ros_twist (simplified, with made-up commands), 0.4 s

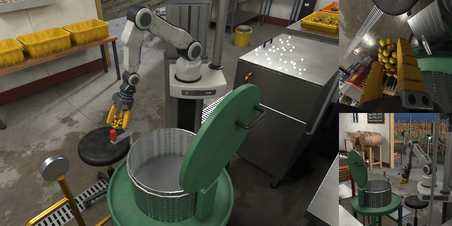R 323 -364 857, 24 -34 -91, -36 84 -41, 64. Camera 1229 -108 1598, -80 0 -60, 1 100 -1

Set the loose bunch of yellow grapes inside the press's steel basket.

twist: {linear: {x: 0.119, y: 0.149, z: 0.141}, angular: {x: 0.01, y: 0.03, z: 0.42}}
gripper: {position: 0.061}
